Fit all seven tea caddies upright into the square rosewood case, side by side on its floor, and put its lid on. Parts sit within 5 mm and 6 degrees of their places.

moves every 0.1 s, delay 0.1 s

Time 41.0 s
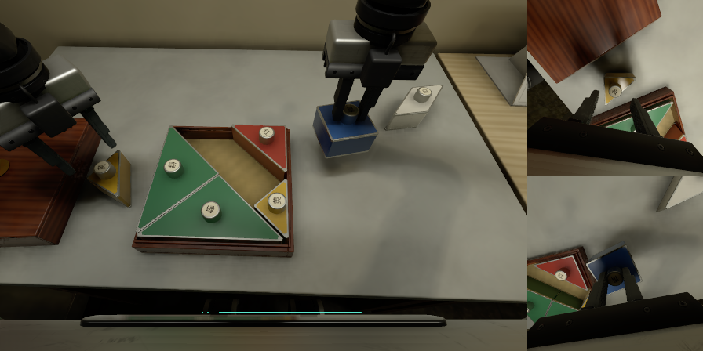C558 R533568321500600500600500496027e600512294 L434574306500600500566500575056e375519264 E500558

R444488475500476500500e455487522
R445496475500476500500e452493520
R451501478500479500500e456498516
R460504482500482501500e462500511
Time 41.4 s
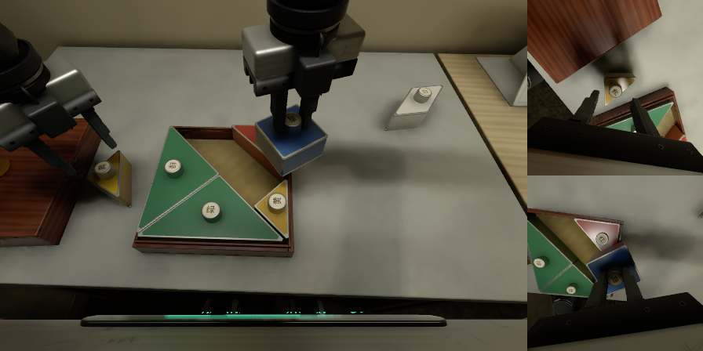C558 R509563310501600500595499531027e581507303 L434574305500600500566500575056e376519264 E500558

R472509487500488501500
R483513492500493501500
R492513497
R498509500500499500500
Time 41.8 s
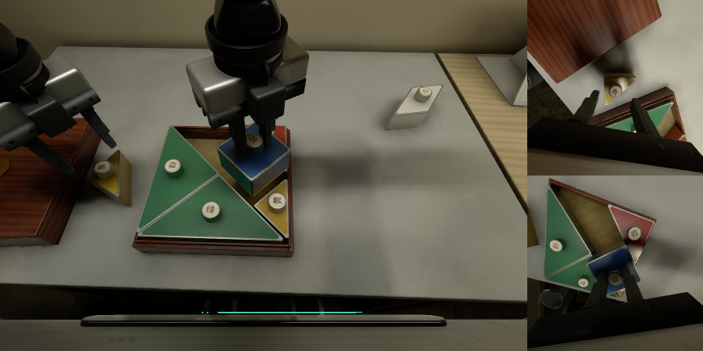C558 R496566304500600500587500549027e568508307 L434574305500600500566500575056e376519264 E500558

R501504500
R501501500
hold
hold
R500502500
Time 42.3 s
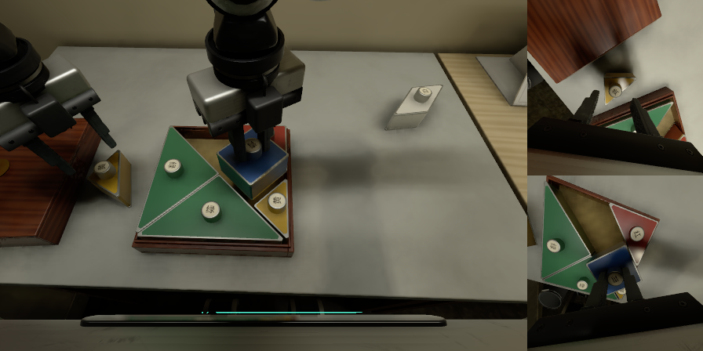C558 R496569304500600500587500550027e568509307 L434574306500600500566500575056e376519264 E500558

R500504500
R500506500
R500507500
R500509500
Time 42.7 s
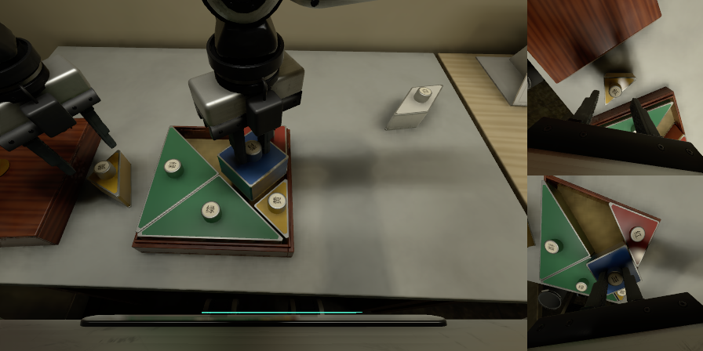C558 R496571304500600500587500550027e568510307 L434574305500600500566500575056e376519264 E500558

R500510500
R500511500
R500513500
R500514500
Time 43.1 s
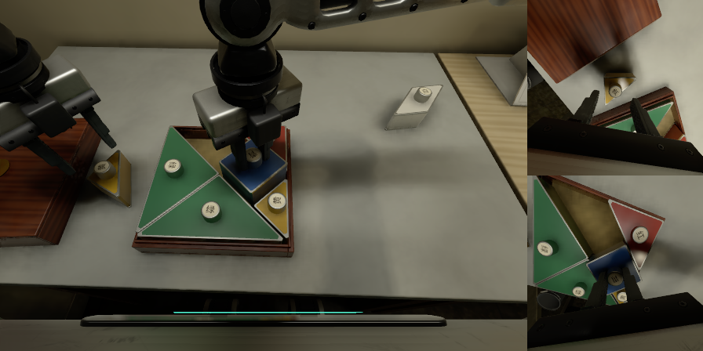C558 R496575304500600500587500550027e567513308 L434574305500600500566500575056e376519264 E500558

R500513499
R500510500
R500507500
R500505500
